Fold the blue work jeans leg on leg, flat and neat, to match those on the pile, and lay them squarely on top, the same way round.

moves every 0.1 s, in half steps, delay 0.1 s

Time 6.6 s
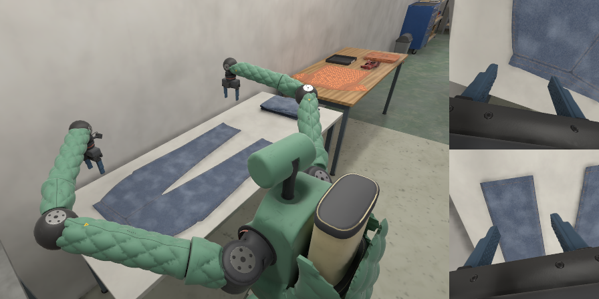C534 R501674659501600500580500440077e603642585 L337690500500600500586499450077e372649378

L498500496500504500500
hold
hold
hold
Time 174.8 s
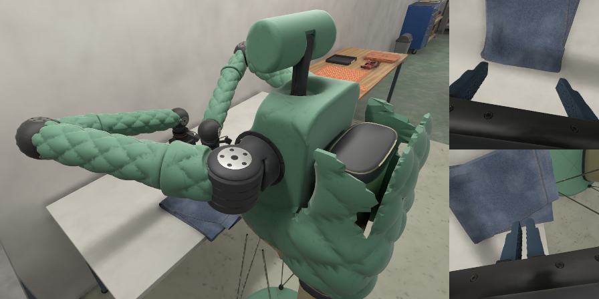C534 R478679471500600500575500433009e522582579 L445679501500600500434500425103e372586405

R500478500e504482504 L502480498e502484504
hold
hold
hold
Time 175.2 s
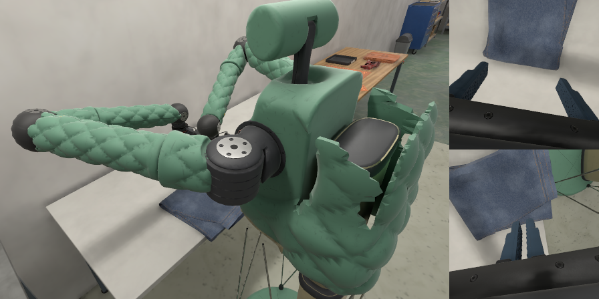C534 R478675471500600500575500433009e522577579 L445675500500600500434500425103e372582406

hold
hold
hold
B494500500
B483500500
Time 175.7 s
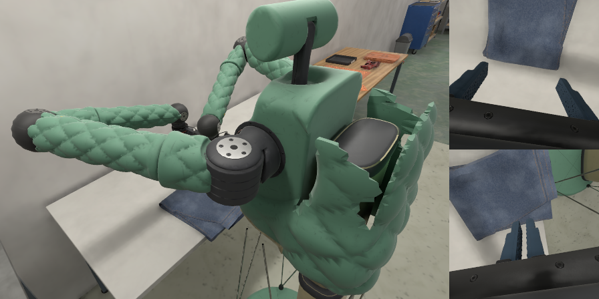C534 R478675471500600500575500433009e522577579 L445675501500600500434500425103e372582406

R506496494 B470500500
B459500500
B449500500
B442500501
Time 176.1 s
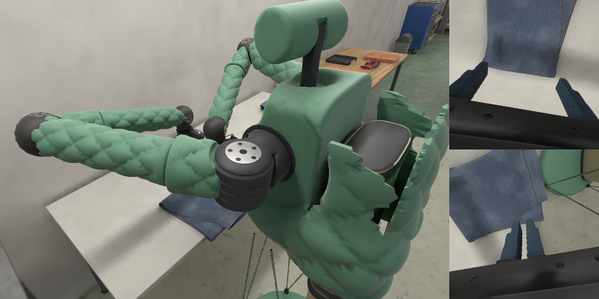C534 R487675463500600499575499433009e530577571 L453675493501600499434500425103e380581397

B436500501
B435500500
L498500504 B437500500
B444500500
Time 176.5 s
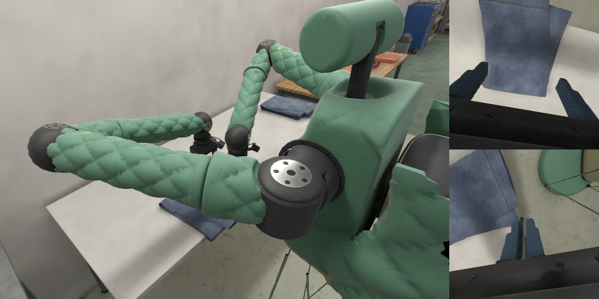C534 R507674445500600500575500434009e550577554 L473674475500600500434500425103e400581380

B450500500
B460500500
B473500501
B485500500
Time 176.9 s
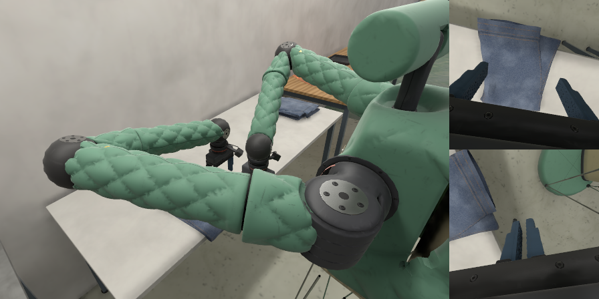C534 R522674431500600500575500434009e566577541 L489674461500600500434500425103e415582366

hold
hold
hold
hold
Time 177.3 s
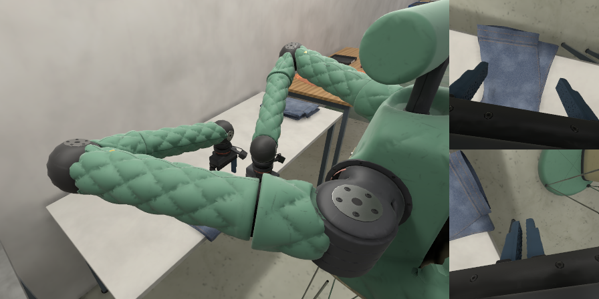C534 R524675430500600500575500434009e569577538 L491675459501600499434500425103e418582364

hold
hold
hold
hold
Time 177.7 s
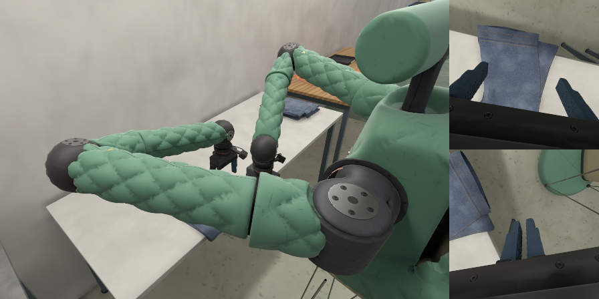C534 R525674429500600500575500434009e568577538 L491674459500600500434500425103e418581364

hold
hold
hold
R504498494498500500500
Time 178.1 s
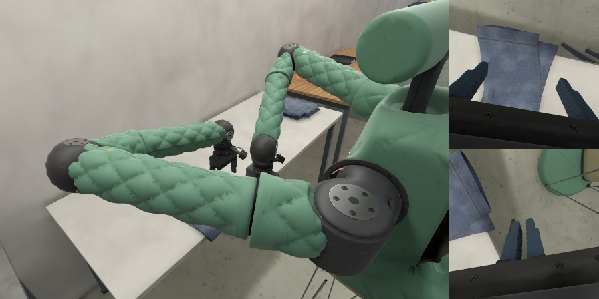C534 R524675429500600500575500434009e568577538 L491675459500600500434500425103e418582364

R505500488496500500500
R507504482492502499500e508514505
R508508476486504497500e510518505
R508508468480504497500e515524509
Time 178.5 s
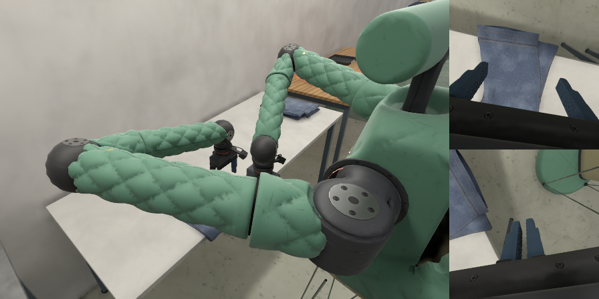C534 R525675427500600497574497433009e568578538 L491674459500600500434500425103e418581364

R509510461476504496500e517530513
R511510455474506496500e517534513
R512510449470508496500e519544511
R510506443464510496500e525546514
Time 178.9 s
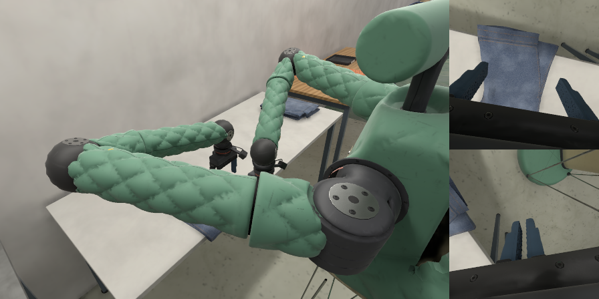C534 R527678420503598480572484432009e570583540 L491675459500600500434500425103e418581364

R508502436460514493500e527550516
R505498434458516493500e525556512
R501494434456518495500e527558510
R497490434452520495500e533562512
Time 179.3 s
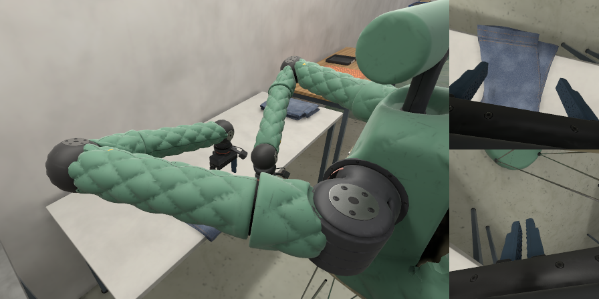C534 R528679407504589454564462433009e573593541 L491674459500600500434500425103e418581364

R492484435450524495500e537566513
R486478439448528496500e539566511
R478472446448532496500e541568509
R469470454448534494500e544576507
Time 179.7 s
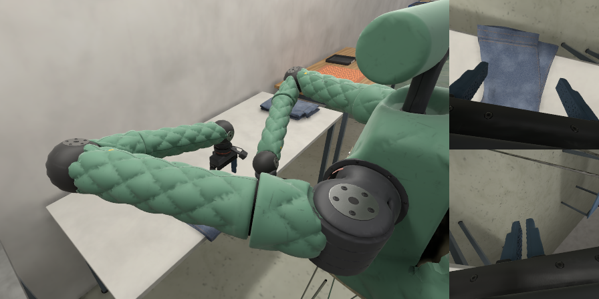C534 R526676394497567426551437441009e578605543 L491675459500600500434500425103e418582364

R464472465448538494500e548580505
R457472477448542494500e552582504
R451474491450546495500e554588500
R448476504454548495500e562596496
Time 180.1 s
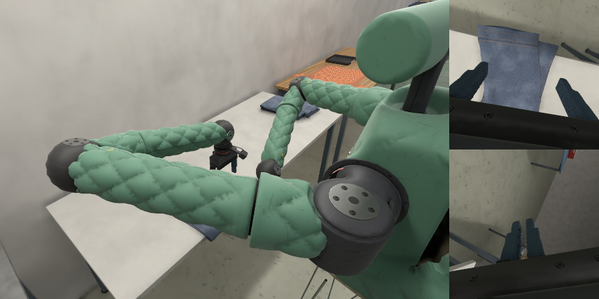C534 R518670387477536410534416458009e585617544 L491675459500600500434500425103e418582364

R446486522456552493500e573604495
R445496538459556491500e579606493
R450508551463556491500e577600489
R453518565465558492500e573588487
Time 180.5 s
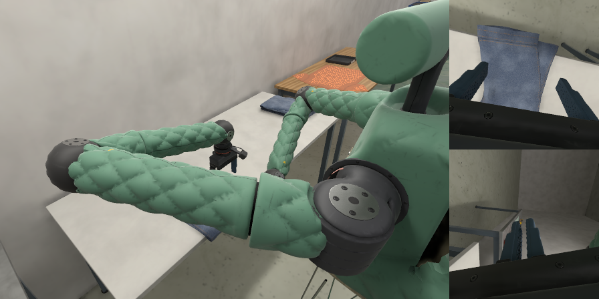C534 R507668392445510417517404477009e594630544 L491675459500600500434500425103e418582364

R461530573469558490500
R468544584471562486500e563568486
R482552589477560484500e557556484
R494562592481558485500e555550486
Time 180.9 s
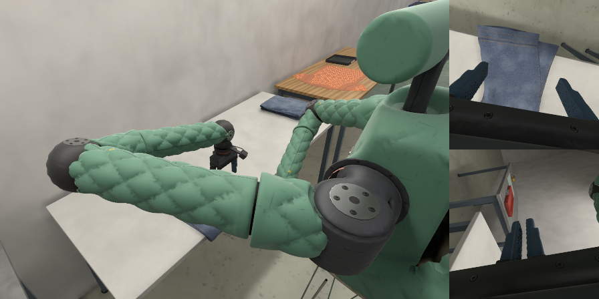C534 R498674408416500446503400496009e607645541 L491675459500600500434500425103e418582364

R506568593483558485500e551546486
R516572589487556483500e545540485
R528576588489554481500e545536485
R536576583493550479500e543532485
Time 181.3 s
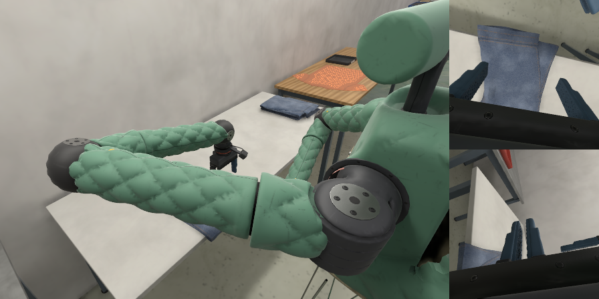C534 R498689428402506483492401510009e618655538 L491674459500600500434500425103e418582364

R545574577495548480500e541530485
R551572570497546480500e539528485
R556566560499540482500e533522486
R556558554501536484500e529518488
